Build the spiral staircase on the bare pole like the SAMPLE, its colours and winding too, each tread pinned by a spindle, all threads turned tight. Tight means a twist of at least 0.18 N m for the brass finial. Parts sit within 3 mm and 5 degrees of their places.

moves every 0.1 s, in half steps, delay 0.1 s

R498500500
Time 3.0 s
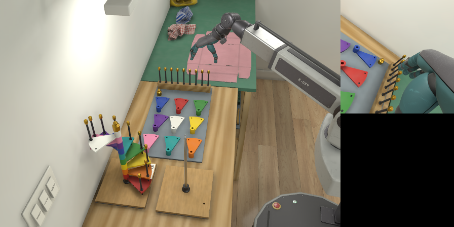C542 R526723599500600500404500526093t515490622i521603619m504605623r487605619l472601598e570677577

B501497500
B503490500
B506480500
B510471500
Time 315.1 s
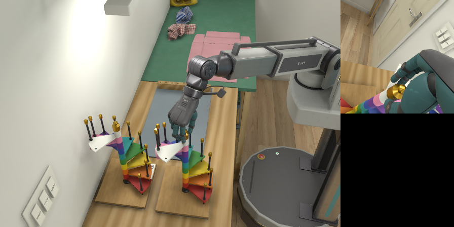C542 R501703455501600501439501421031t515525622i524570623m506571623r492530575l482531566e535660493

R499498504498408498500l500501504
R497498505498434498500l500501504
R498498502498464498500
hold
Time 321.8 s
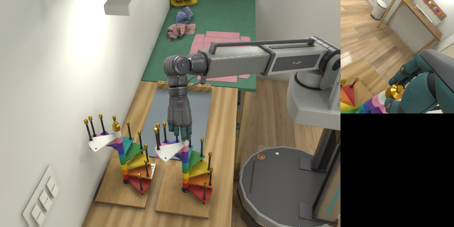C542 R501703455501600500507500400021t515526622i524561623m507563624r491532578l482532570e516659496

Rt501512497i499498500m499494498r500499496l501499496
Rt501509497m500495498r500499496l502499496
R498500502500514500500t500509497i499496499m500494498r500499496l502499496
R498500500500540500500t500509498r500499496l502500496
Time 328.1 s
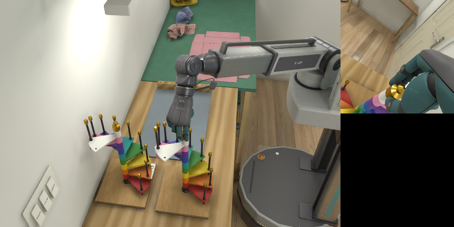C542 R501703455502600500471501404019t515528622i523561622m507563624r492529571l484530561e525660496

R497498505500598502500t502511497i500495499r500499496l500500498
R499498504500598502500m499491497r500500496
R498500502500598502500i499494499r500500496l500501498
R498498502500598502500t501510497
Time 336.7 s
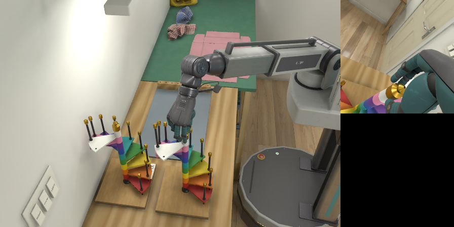C542 R501703455500600501467501406030t514525622i524570623m506570623r491530574l482531566e529660495

R499498504497434497500r500501503l500501502
R498498502499464496500l500501502
R498500502500488498500l500500502
hold
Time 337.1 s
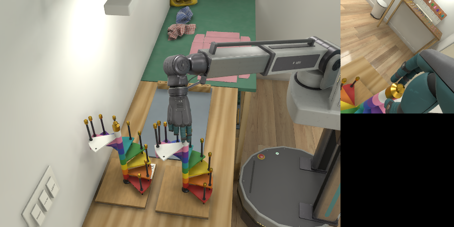C542 R501703455501600501507500400031t515525622i524570623m506570623r491531577l482532569e516659496

hold
Rt500501500i500498500m500499500l500500501
Rt500504500i500495500m500496500
Ri500495500
Rt500504500i500494499m500496500
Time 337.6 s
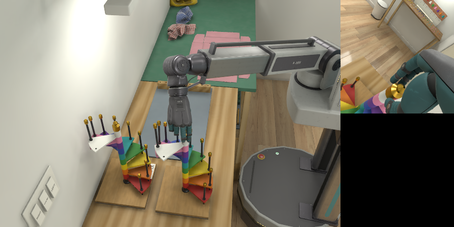C542 R501703456501600500507500400026t515527622i524567623m506568623r491532578l482532570e516660496

Rt500503500i500494499m500496500
Rt500504500m501496500
Rt500499500i500501500m501500500
Rt500504499m500499499l501500500
Rt501509497i499499500m499496498r500499496l501500497
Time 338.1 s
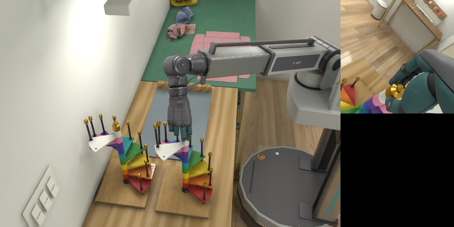C542 R501703455501600500507500400021t515528622i524563622m507565623r491532578l482532570e516660496

Rt501512496i499496499m499494498l502499496
R498498502500504500500t501509497i499497499m500495498r500499496
R498498502500528500500t501507498m500496499r500499496l502500496
R498498502500554500500i500498500r500499496l502500496
R498498502500576500500t501508498r500499496l501499496
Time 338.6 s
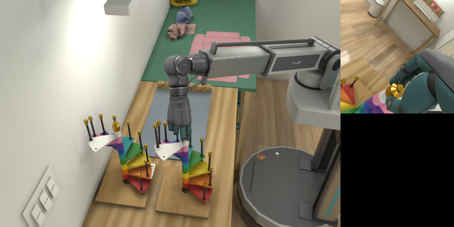C542 R501703456501600501503501400019t515530621i523562622m506565622r492530574l483531566e518660496

R498498500500590500500t503509498m500495498r500499496l500499496
R498498500500596502500t505510498i499495499r500499496
R500498500500598502500t507511497i499495499m500495498r500499496l501500497
R500498500498598502500t509512497r500499496
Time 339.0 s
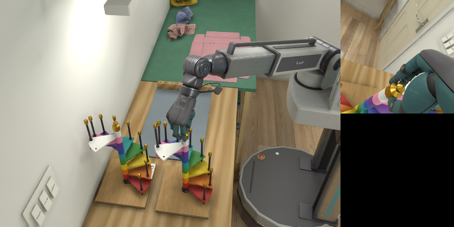C542 R501703456502600500440501420019t510530621i524563623m506564622r492529569l483530560e533660494

R498498500500598502500r500500496l501501498
R497498503500598502500l500501499
R496500501500600502500
R498500498500600500500t509512496r500500497
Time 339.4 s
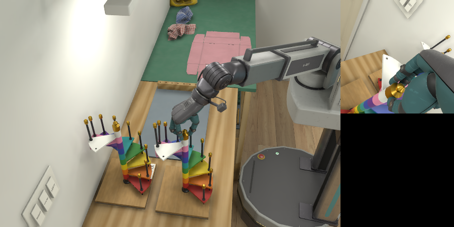C542 R501703455501600499404501472018t512530622i524563623m506564622r492528566l484531557e545660482

R496498501502598500500
R497498503502598500500
R497498505502598500500
R499498504502582500500t502511497i499495499m499493498
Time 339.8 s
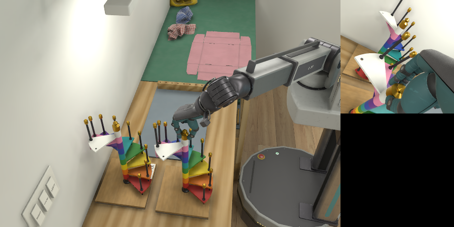C542 R500703455499600498414500551017t517531621i524562623m506564622r492529564l483531557e543660464

R499498504502562498500
R499498506502534498500
R499500504502512498500
R499500504
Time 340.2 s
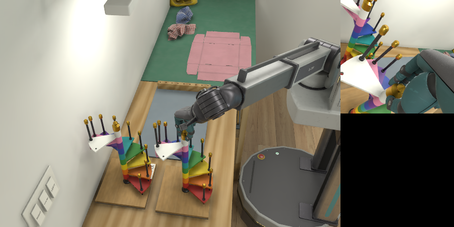C542 R500703455498600499446500584018t515530622i524561623m505565623r492528564l483531557e536659453

hold
Rt503509497i499497499m500495498
Rt501503499i500499499m500498499r500500499
Rt500499500i500501500m500501500r500500499l501500500
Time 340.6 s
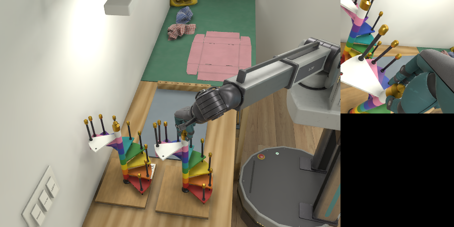C542 R500703455499600500447500585017t515530622i524561623m505564623r492528564l483531557e535659453

Rr499500500l500500499
Rt500499500i500501501m500501500r499500500l500500501
Ri500501500m500501500r500500499l500500501
Rt500497500i500503500m500503500r501500500
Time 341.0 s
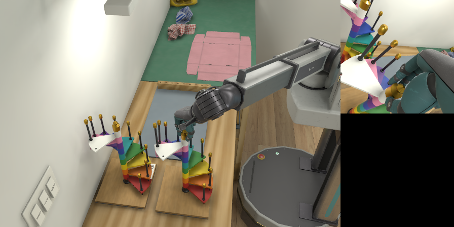C542 R500703455499600500447500585021t515529622i525563623m505565623r492528564l483531556e535659453

Rt500493500i500511500m500507500r500500503l500500502
Rt500493500i499510500r500499505l500500508
Rt500496500i499506500m501504500r499502509l500499508
Rt500499500r499502507l500501508
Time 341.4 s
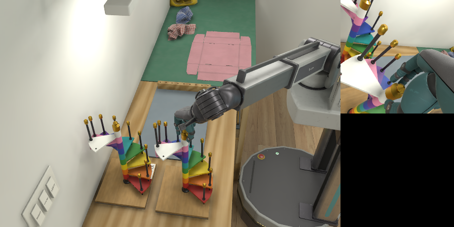C542 R500703455499600500447500585034t515523622i524572623m505572623r492528567l483531559e535659453

Rr499501504
R498496502r500501503l500502505
R498482502r500501503l500501504
R498468502
